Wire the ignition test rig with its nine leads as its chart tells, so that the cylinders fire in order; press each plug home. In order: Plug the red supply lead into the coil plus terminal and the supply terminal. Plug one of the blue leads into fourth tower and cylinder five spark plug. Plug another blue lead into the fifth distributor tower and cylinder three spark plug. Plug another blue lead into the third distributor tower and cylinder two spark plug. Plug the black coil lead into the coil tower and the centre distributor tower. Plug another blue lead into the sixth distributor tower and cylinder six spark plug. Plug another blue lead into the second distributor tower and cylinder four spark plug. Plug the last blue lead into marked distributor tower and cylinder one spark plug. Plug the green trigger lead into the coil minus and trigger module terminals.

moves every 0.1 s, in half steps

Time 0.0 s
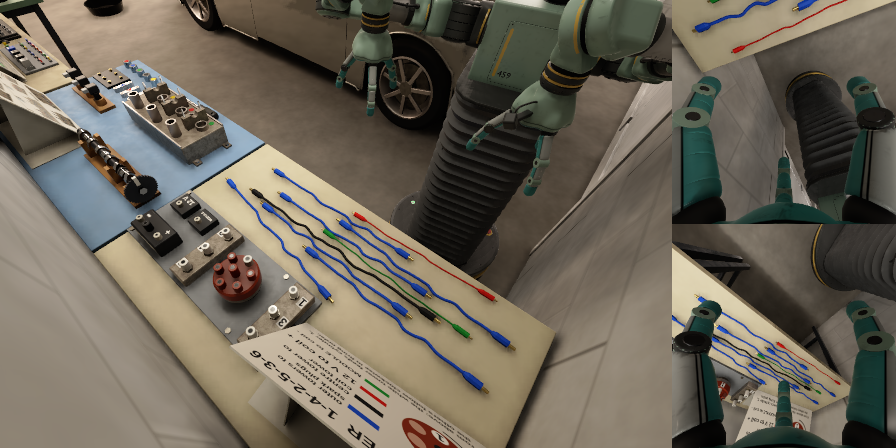C554 R524607436500600500587500451142t500418647i571541647m429541647e503574497 L590599365500600500412500548142t500582647i571459647m429459647e660552369

R504496502t500501500i499500500m501500500 L504498502t500499500i499501500m501500500
R504494502t500509500i492496500m508496500 L504494502t500491500i492505500m508505500
R504488502t500512500i490494500m510494500 L504488502t500488500i490506500m510506500
R504486502t500511500i491494500m509494500 L504486502t500489500i490505500m510506500
Rt500508499i491495499m509495499 Lt500492500i491505500m509505500
Rt500506500i491495500m509495500 Lt500494500i490505500m510506500
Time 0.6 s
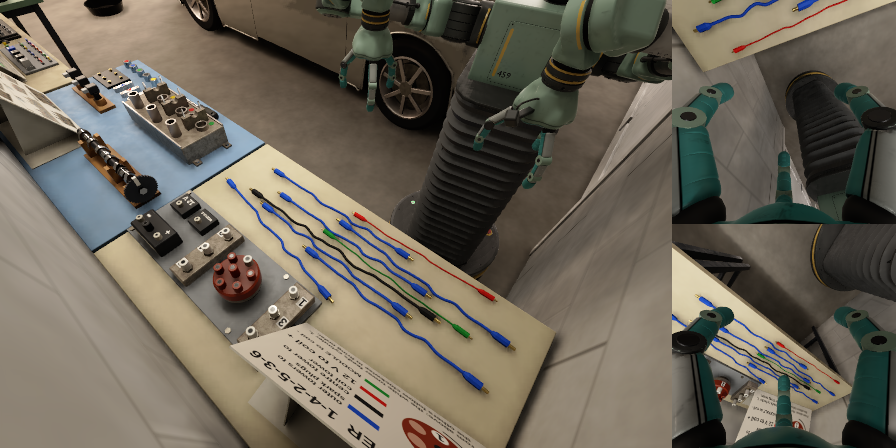C554 R524606436500600500587500452119t500432647i558534647m442534647e503574497 L590598365500600500412500548119t500568647i559466647m441466647e660551369

Rt500505500i491495500m509495500 Lt500495500i490506500m510506500
Rt500506500i490494500m510494500 Lt500495500i491506500m510505500
Rt500507500i490494500m510494500 Lt500493500i490506500m510506500
Rt500508500i490494500m510494500 Lt500492500i490506500m510506500
Rt500508500i490494500m510494500 Lt500492500i490506500m510506500
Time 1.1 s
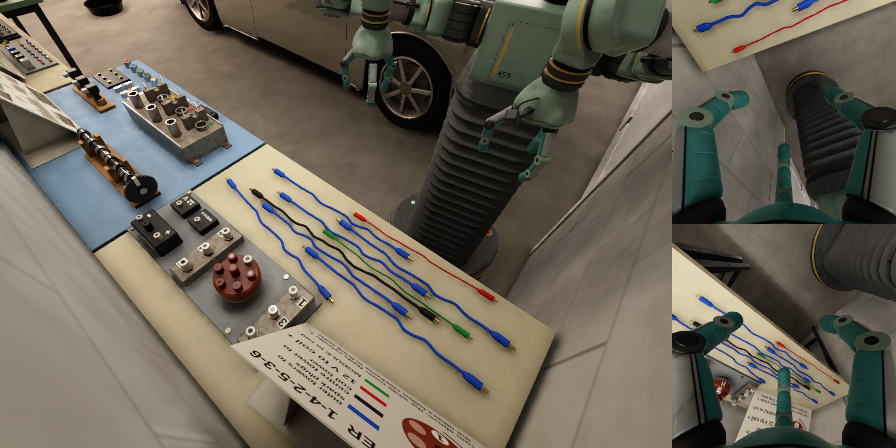C554 R524606436500600500587500452090t500442647i544525647m456525647e503573497 L590598365500600500412500548089t500558647i543475647m457475647e660551369

R504496500t500508500i490494500m510494500 L506496501t500492500i490506500m510506500
R506494501t500508500i490494500m510494500 L508496502t500491500i489506500m510506500
Rt500509500i495497500m505497500 Lt500492500i489506500m511506500
Rt500512500i495497500m505497500 Lt500489500i489506500m511506500
Rt500512500 Lt500488500i490506500m510506500
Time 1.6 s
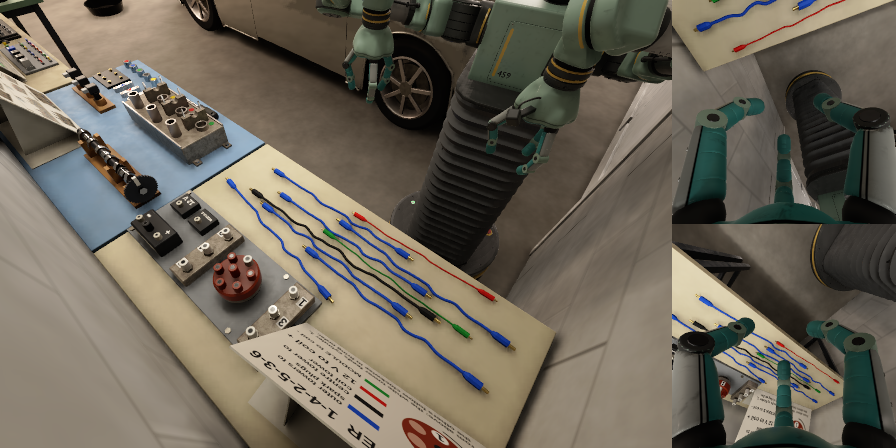C554 R524605436500600500587500451063t500457647i532519647m468519647e503573497 L591597365500600500412500548057t500544647i528484647m472484647e660551369

Rt500502500i495497499m505497499 Lt500487500i495503500m505503500
Rt500509497i485492495m515492495 Lt500487500i496502500m504502500
Rt500502499i498499499m502499499 Lt500496499i497501499m503502499
R504494502t500510498i492495497m508495497 L504494502t500492497i488507495m512507495
R504484502t500500501i507504502m493504502e500488496 L504486502t500496499i498501499m502501499e495490502
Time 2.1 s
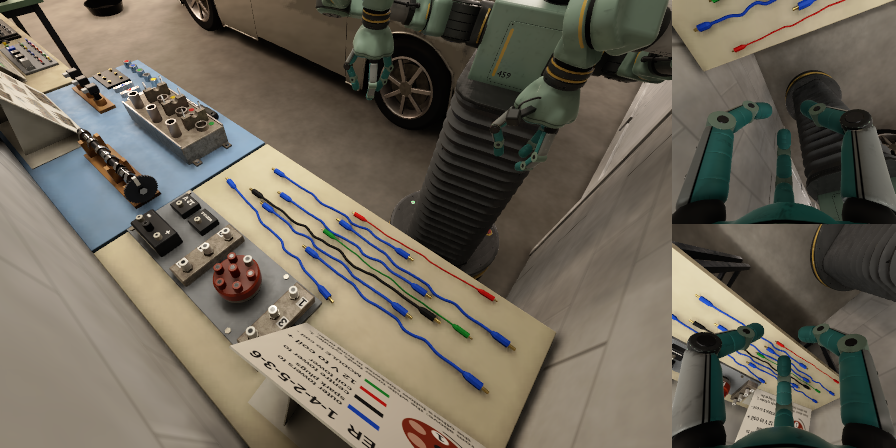C554 R524605436500600500587500452042t500467645i523514645m477514645e503573497 L591597365500600500412500548032t500529646i519489646m481489646e660551369

R504470502e500474496 L504470502t500490498i491506496m509505496e495476502
R504452502e500458496 L504452502t500501501i505497502m495497502e495460502
R504438502t500499501e501444494 L504438502t500500501i501500500m499500500e494446503
R504434500e501440494 L504434502i507496503m493496503e494442503
R503438499e500442496 L504440502e495444502
